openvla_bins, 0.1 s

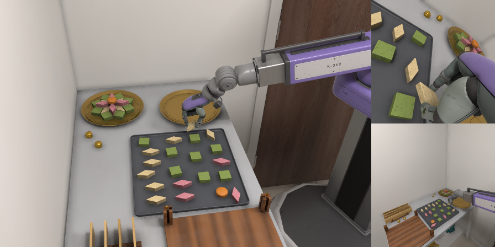R 22 2 1413, -1 79 61, -98 -12 13, 4, tips 15 30 122, 15 65 122, 7 33 70, -8 29 65, -17 31 57. Camera 1753, 2 -79 -61

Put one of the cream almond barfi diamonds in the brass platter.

125 117 143 129 129 129 0 128 128 128 128 128 128 128 128 128 128 128 128 128 128 128
